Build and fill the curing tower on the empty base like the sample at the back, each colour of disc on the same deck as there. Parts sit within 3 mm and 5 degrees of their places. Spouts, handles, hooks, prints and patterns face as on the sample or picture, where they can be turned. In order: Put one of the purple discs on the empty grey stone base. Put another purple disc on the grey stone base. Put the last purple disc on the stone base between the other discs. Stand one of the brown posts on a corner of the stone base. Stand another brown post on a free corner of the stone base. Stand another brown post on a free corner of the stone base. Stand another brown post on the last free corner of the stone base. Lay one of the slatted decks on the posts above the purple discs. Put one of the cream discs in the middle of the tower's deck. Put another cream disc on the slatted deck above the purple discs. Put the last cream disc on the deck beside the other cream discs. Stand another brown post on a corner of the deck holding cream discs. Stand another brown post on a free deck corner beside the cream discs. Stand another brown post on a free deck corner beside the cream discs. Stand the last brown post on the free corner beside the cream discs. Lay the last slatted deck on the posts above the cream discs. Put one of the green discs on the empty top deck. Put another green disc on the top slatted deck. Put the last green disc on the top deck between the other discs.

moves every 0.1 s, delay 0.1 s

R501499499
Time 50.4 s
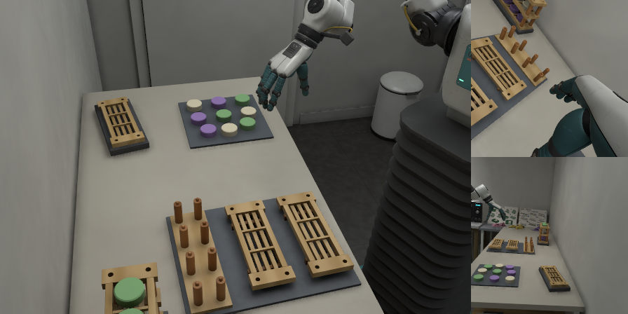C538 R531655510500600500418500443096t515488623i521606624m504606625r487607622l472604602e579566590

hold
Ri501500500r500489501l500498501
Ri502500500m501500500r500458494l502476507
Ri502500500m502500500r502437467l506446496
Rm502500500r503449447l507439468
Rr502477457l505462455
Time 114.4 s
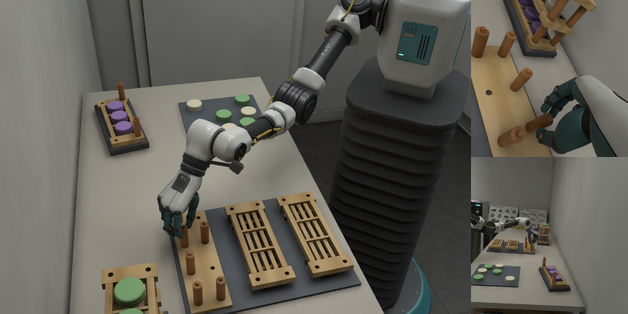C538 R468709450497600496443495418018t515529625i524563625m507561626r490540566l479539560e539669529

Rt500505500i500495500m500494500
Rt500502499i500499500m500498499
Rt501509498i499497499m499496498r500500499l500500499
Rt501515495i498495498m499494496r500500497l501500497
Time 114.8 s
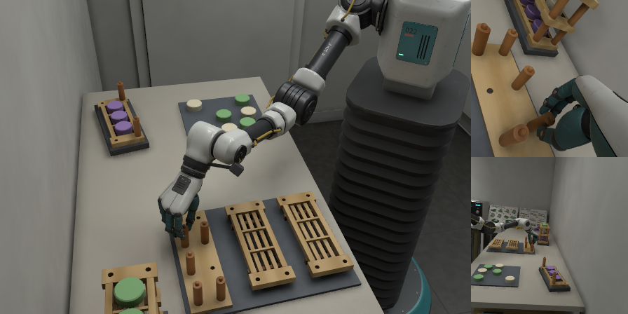C538 R468709451497600495443494418015t515530625i524560626m507558626r490540566l479539560e539669529

Rt502519494i498492497m499492496
Rr500500497l501501497
Ri499490497m500491496r500500497l501501497
R501494500
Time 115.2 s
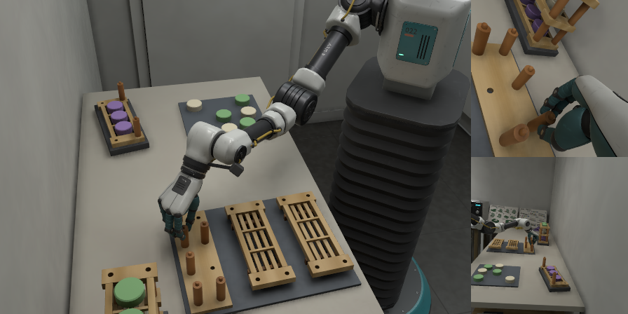C538 R468709451497600495443495418012t515532624i524560625m506558625r490540563l479539556e539669529

R501488500t501517494r500500497l500500498
R498481504500501501500
R492476511500503500500m499491496r500501497l500500498
R482477521500505500500
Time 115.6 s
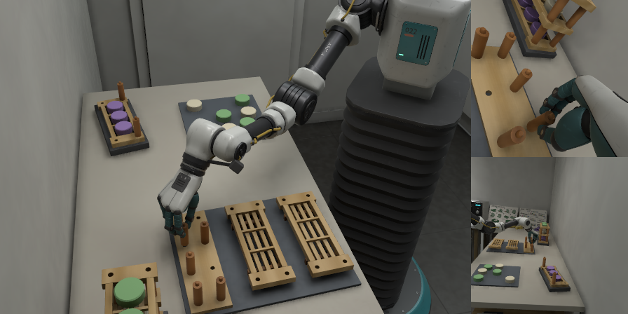C538 R468705451496600496442494419012t515532624i524560626m507557625r490540559l479540554e538669530

R469482530500507500500
R462489537500509500500r499501498l500501499
R458492541500510500500
R460494543500511500500
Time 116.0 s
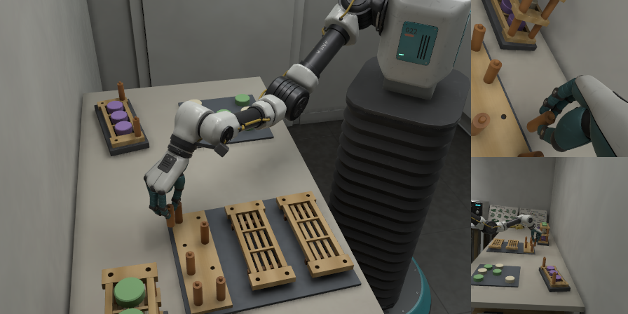C538 R455699463496600496434494425011t515532624i524560626m507557625r490542557l479540552e530667536

R462495543500511500500r500501499l500501499
R463495545500511500500
R465495546500510501500
R467495548500510501500
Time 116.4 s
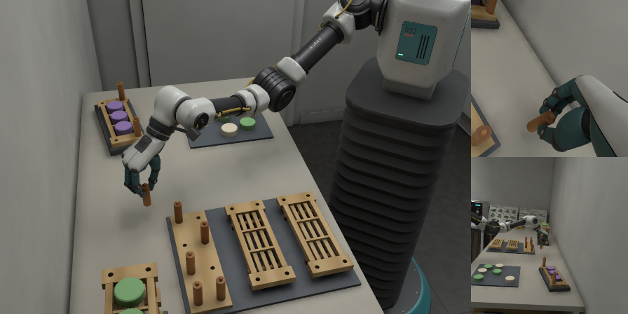C538 R439698480496600496424495435011t515532624i525560626m507557625r490542556l478541551e523665545

R469495549500511501500
R470494550499511500500
R473495551499511500500
R475494553500511500500
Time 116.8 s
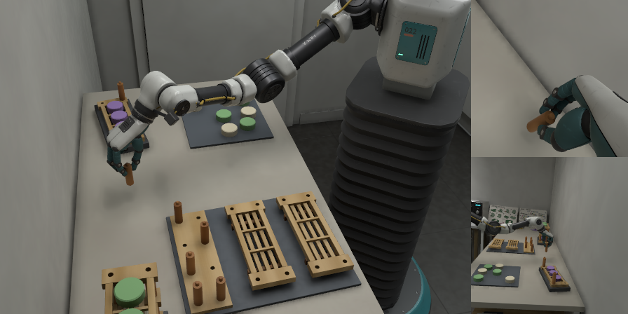C538 R427697499495600496415494447011t515532624i525560626m507557625r490542556l478542551e517664556

R478494554500511501500
R480494555500510501500
R482495556500510500500
R484495556500510500500
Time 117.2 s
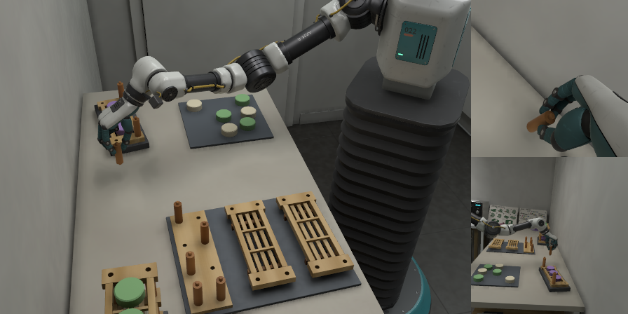C538 R417696520494600497409493460011t515532624i525560626m507557625r490542556l478542551e512663569

R486495556500511500500
R487496556500510500500
R489497553500509500500
R492502542500507500500
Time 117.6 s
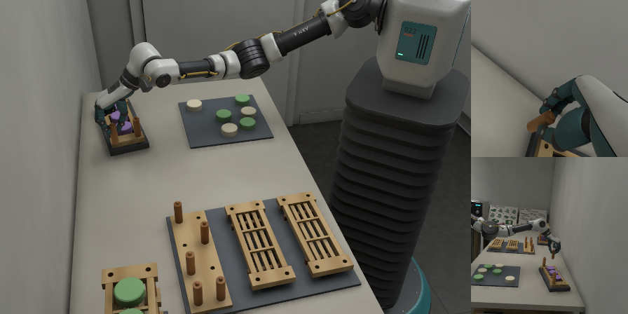C538 R411695541494600497404494472011t515532624i525560626m507557625r490542556l478542551e510660584

R495507527500505500500
R499509512500503500500t500517495i497490496m499492497r500501500
R501505503
hold
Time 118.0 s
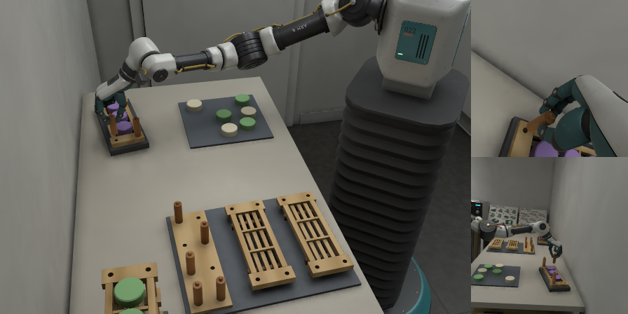C538 R408698551494600497403494479011t515532624i524560625m506557625r490543556l478542551e510660588

hold
hold
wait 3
R503498500
hold
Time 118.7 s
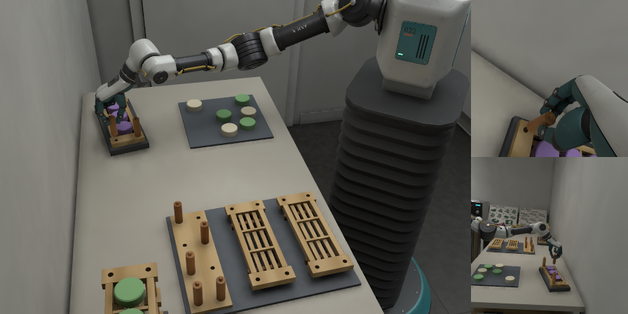C538 R408698551494600497403494479011t515532624i523560625m506557626r490543556l478542551e510660588

hold
hold
R502503500501500500500
R503508499501500499500
R503510499501500499500
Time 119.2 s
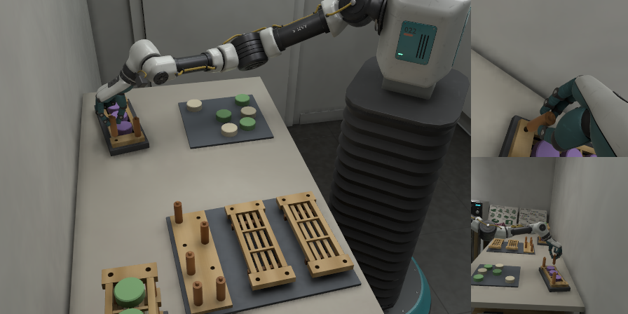C538 R409700551495600498402494479011t515532624i523560625m506557626r490543556l478542551e510660587

R502507500
R502505501
R502505501
hold
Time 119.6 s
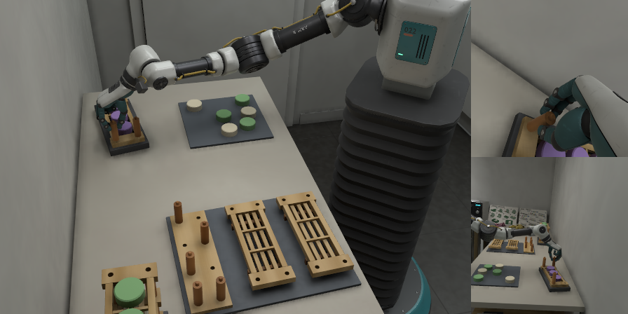C538 R409703551495600499402495479011t515532624i523560625m506557626r490543556l478542551e511661586

hold
R503499500
hold
hold
R502498500t500509498i499495499m500497499
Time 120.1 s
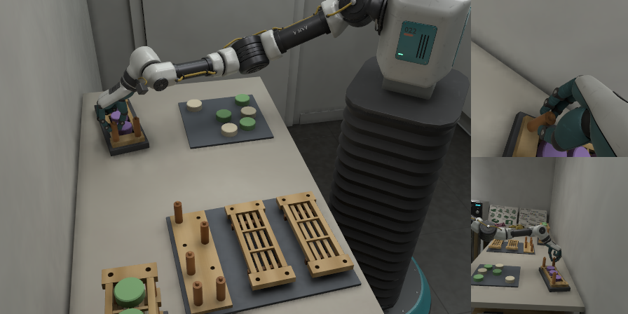C538 R409704551495600499402495479012t515532625i523560625m506557626r490543556l478542551e511662586

Rt500499500i500499500m500499500
Rt500498500i500502500m500502500
R502497500t500496500i500504500m500504500
R502490500t500491499i500511499m500514499r500499502l500499501
R502482501t500485499i500516499m500520499r500500504l501497503
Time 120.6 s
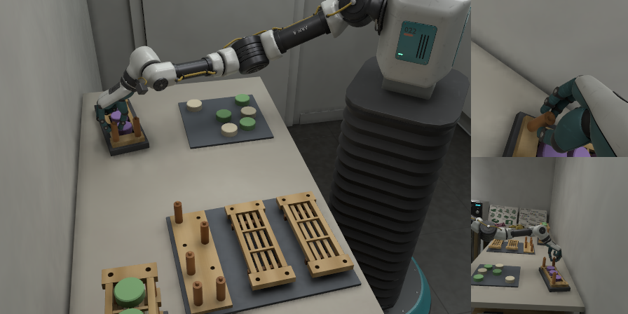C538 R409703551495600499402495479022t514527625i523565625m506562626r490543556l478541551e511661586

R504472503500499501500t500490500i500512500m500515500r500499504l501498505
R506469506m500507500r500497504
R508471511500497500500r500497504l500500502
R510479513500497500500t501501500r500499504l500500502
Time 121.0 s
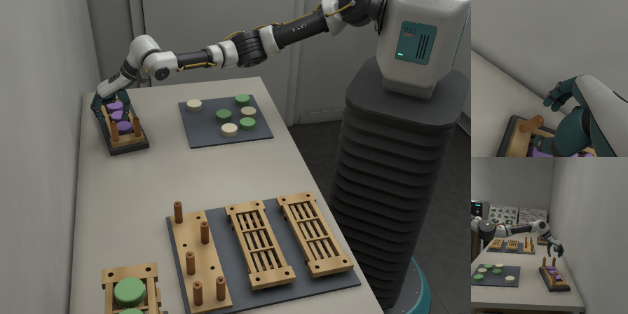C538 R410693552495600499403494477046t514516625i524577625m506577625r490540562l479539556e510658593

R508488510500497500500r500501503
Rr500500502l500500502
Rr500500502
Rl500500502
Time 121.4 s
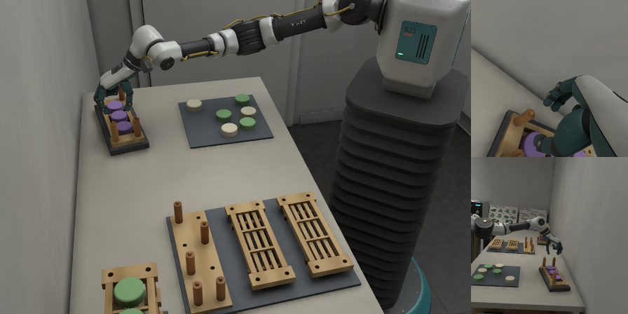C538 R412690555495600499404494474045t515517624i524577625m506577625r490540565l478539558e509654599

hold
Rl501500501 B500500503
B499501511
B497501524
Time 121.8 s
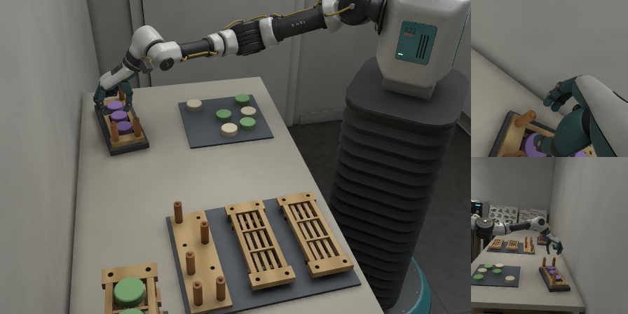C538 R412690552495600499404495473045t515517624i524577625m506577625r490540566l479539559e509654598

B495502537
R503497500 B494502548
B493503558
B491503567
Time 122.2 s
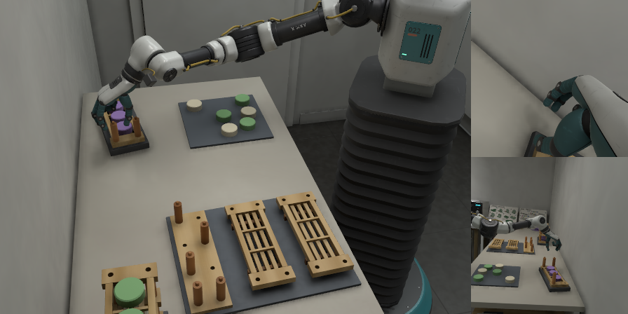C538 R417690526495600498408494461045t515517624i524577625m506577625r490540566l479539559e507654584

B490503574
B490503577
B490503581
B490504580
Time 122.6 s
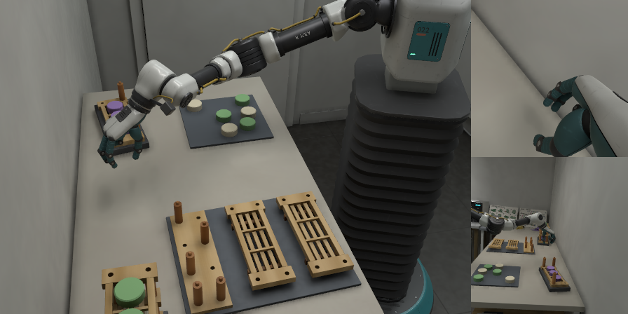C538 R433690484496600497419495441045t515517624i524577625m506577625r490540566l479539559e509654561

B490503577
B491503572
B492503567
B493503557
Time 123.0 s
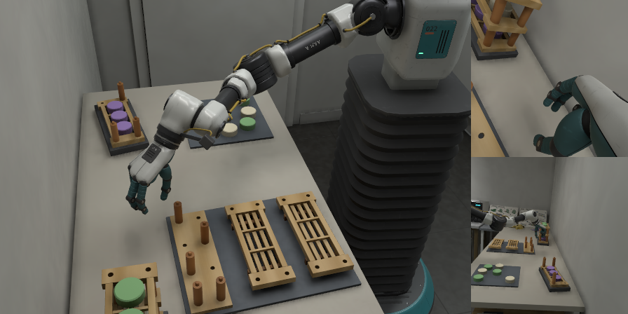C538 R458690448496600496433495426045t515517624i524577625m506577625r490540566l479539559e515654539

B494502547
B495502536
B497501524
B499500510
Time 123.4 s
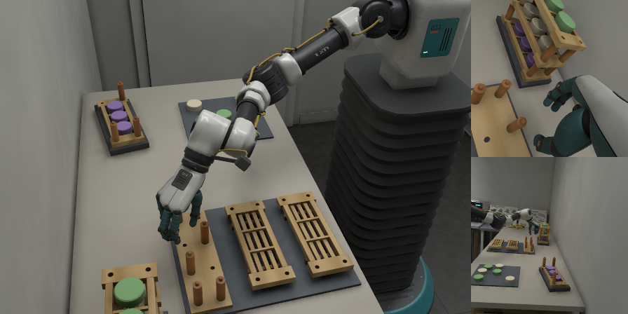C538 R473690431497600496442495419045t515517624i524577625m506577625r490540566l479539559e520654528

hold
hold
hold
hold
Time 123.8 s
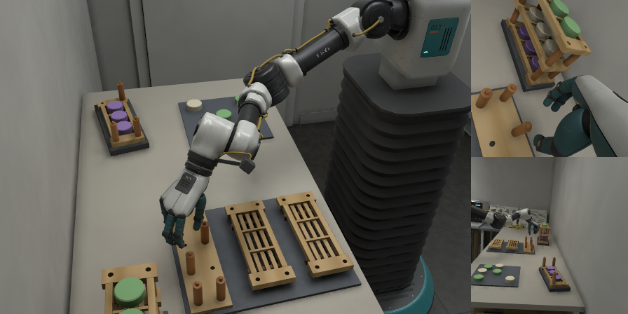C538 R473690431497600496442495418045t515517624i524577625m506577625r490540566l479539559e520654528

R503507500t500505500i500495500m500496500
R503517499m500495500
R503527499t500505500i500495500
R502528500t500504500i500495500m501495500
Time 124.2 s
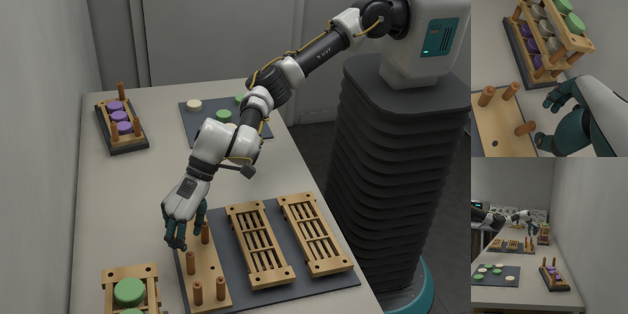C538 R474696430497600496442495418036t515522624i523572625m506572625r490540566l479539559e522657527

R502526501t500504500i500495500m501495500
R501522501t500504500i500495500m500495500
R501518501t500504500i500495500m500495500
R502515502t500504500i500495500m500495500
